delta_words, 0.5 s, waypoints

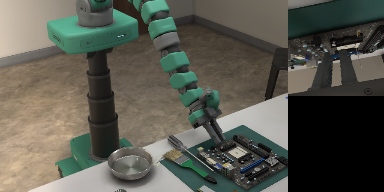R 234 801 1184, 47 64 -61, 79 0 61, 14. Camera 846, -2 46 89, 100 4 0

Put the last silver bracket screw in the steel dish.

R right 5 down 18 near 8 tipaway 0
